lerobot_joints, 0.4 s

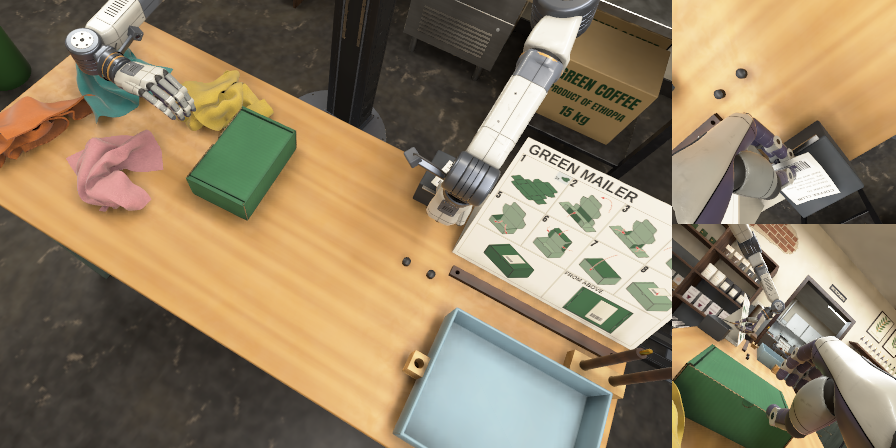R joints 48 8 -27 42 108 -86 -96, 603 -1 138, -8 72 -69, -13 68 72, 32, tips 15 23 124, 21 70 126, 4 70 125, -12 71 122, -27 73 110. L joints 92 71 -120 70 103 -81 3, 391 552 113, -81 -11 -58, -57 -7 82, 0, tips 15 -40 124, 24 -51 126, 7 -54 126, -10 -42 59, -21 -41 53. Torso joints 754. Base. Camera 931 590 884, -38 -21 -90, -60 80 7
{"right_j1.pos": 47.7, "right_j2.pos": 8.2, "right_j3.pos": -26.6, "right_j4.pos": 42.3, "right_j5.pos": 108.3, "right_j6.pos": -86.3, "right_j7.pos": -96.3, "right_grip.pos": 33, "right_thumb_x.pos": 14.9, "right_thumb_y.pos": 23.4, "right_thumb_z.pos": 124.2, "right_index_x.pos": 21.0, "right_index_y.pos": 70.2, "right_index_z.pos": 125.5, "right_middle_x.pos": 3.9, "right_middle_y.pos": 69.9, "right_middle_z.pos": 125.2, "right_ring_x.pos": -12.4, "right_ring_y.pos": 70.6, "right_ring_z.pos": 121.9, "right_little_x.pos": -27.1, "right_little_y.pos": 73.0, "right_little_z.pos": 109.6, "left_j1.pos": 92.1, "left_j2.pos": 70.7, "left_j3.pos": -120.2, "left_j4.pos": 69.6, "left_j5.pos": 102.5, "left_j6.pos": -81.5, "left_j7.pos": 3.3, "left_grip.pos": 0, "left_thumb_x.pos": 14.7, "left_thumb_y.pos": -40.2, "left_thumb_z.pos": 124.0, "left_index_x.pos": 23.6, "left_index_y.pos": -50.6, "left_index_z.pos": 125.7, "left_middle_x.pos": 6.6, "left_middle_y.pos": -54.1, "left_middle_z.pos": 126.0, "left_ring_x.pos": -10.3, "left_ring_y.pos": -41.9, "left_ring_z.pos": 58.9, "left_little_x.pos": -21.3, "left_little_y.pos": -41.2, "left_little_z.pos": 53.1, "t1.pos": 753.9, "forward.pos": 0.0, "left.pos": 0.0, "turn_left.pos": 0.0}

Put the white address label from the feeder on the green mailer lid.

{"right_j1.pos": 47.6, "right_j2.pos": 8.3, "right_j3.pos": -26.6, "right_j4.pos": 42.6, "right_j5.pos": 108.3, "right_j6.pos": -86.2, "right_j7.pos": -96.2, "right_grip.pos": 33, "right_thumb_x.pos": 15.0, "right_thumb_y.pos": 23.3, "right_thumb_z.pos": 123.9, "right_index_x.pos": 21.1, "right_index_y.pos": 70.1, "right_index_z.pos": 125.5, "right_middle_x.pos": 3.9, "right_middle_y.pos": 70.2, "right_middle_z.pos": 125.6, "right_ring_x.pos": -12.5, "right_ring_y.pos": 71.1, "right_ring_z.pos": 121.9, "right_little_x.pos": -27.1, "right_little_y.pos": 72.9, "right_little_z.pos": 109.6, "left_j1.pos": 97.4, "left_j2.pos": 75.7, "left_j3.pos": -118.3, "left_j4.pos": 76.1, "left_j5.pos": 99.2, "left_j6.pos": -87.9, "left_j7.pos": 5.9, "left_grip.pos": 0, "left_thumb_x.pos": 15.4, "left_thumb_y.pos": -44.1, "left_thumb_z.pos": 122.4, "left_index_x.pos": 22.7, "left_index_y.pos": -45.5, "left_index_z.pos": 123.8, "left_middle_x.pos": 6.5, "left_middle_y.pos": -54.2, "left_middle_z.pos": 125.7, "left_ring_x.pos": -10.5, "left_ring_y.pos": -42.1, "left_ring_z.pos": 58.7, "left_little_x.pos": -20.9, "left_little_y.pos": -41.1, "left_little_z.pos": 53.1, "t1.pos": 753.9, "forward.pos": 0.0, "left.pos": -0.1, "turn_left.pos": 0.0}
